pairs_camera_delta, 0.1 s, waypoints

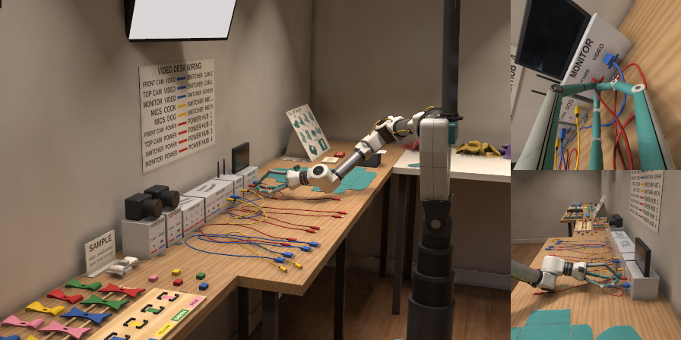R 10 68 2737, -91 15 38, 22 97 14, 0, tips 0 -5 200, 4 5 193, -5 5 193. Base. Camera 717, 0 -98 -22

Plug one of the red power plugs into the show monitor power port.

position x=-6 y=+2 z=+4 rotation rx=+0.0 ry=+0.3 rz=-0.1 grip=+7 thumb thumb_x=+0 thumb_y=+4 thumb_z=-5 index index_x=-7 index_y=-5 index_z=-5 middle middle_x=+7 middle_y=-5 middle_z=-5 | base forward=+0 left=+0 turn_left=-0.1
